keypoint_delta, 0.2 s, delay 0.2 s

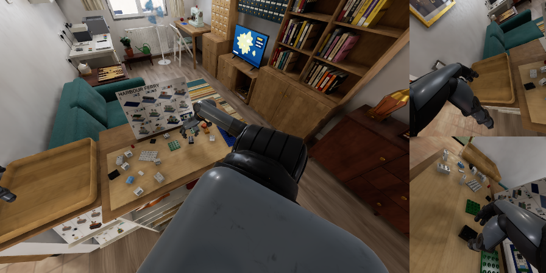R -86 639 530, 0 100 0, -99 0 -13, 46, tips 17 16 124, 26 78 124, 6 78 124, -13 40 67. L -520 345 125, 0 100 0, 85 0 -53, 96, tips 17 13 122, 29 -106 123, 6 -107 125, -18 -107 121. Base. Head -58 51. Camera 707, 0 78 63, 100 0 0

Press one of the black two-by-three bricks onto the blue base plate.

R500516498501500500500500501t500500500i500500500m500500500r500500499 L500500500
